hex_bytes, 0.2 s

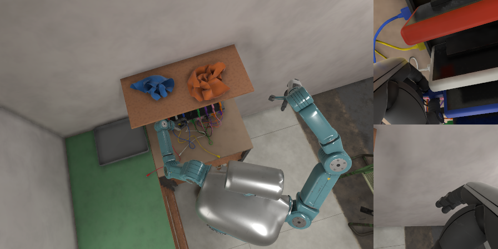R 345 999 463, 0 100 0, 39 0 92, 96, tips 15 -12 123, 21 106 124, 4 106 125. L -136 1547 578, 79 17 58, -6 -93 35, 0, tips 15 -45 105, 19 -54 108, 7 -45 63. Base. Camera 1653, -9 94 33, 100 9 0

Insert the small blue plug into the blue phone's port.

8008008008008008000008008008008008008008008008007B57DF7F27E67FC846FF4800800800800800800800800800800800800
